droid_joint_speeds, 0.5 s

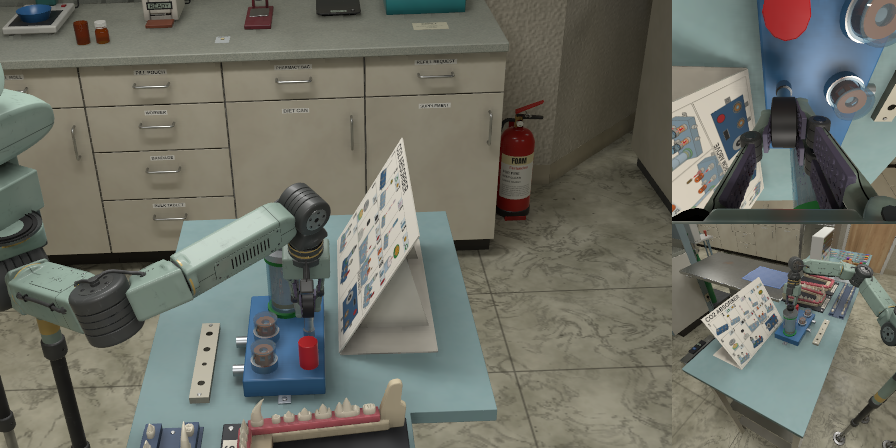R joints 23 105 -81 86 -63 92 126, 703 255 118, -14 21 -97, -86 -52 2, 21. Torso joints 613. Base. Camera 1444 -910 1090, -43 75 -50, 87 49 -3

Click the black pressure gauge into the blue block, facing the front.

[0.00, -0.03, -0.03, 0.02, -0.03, -0.03, -0.01, 0.92, 0.000, 0.000, 0.000, 0.000]
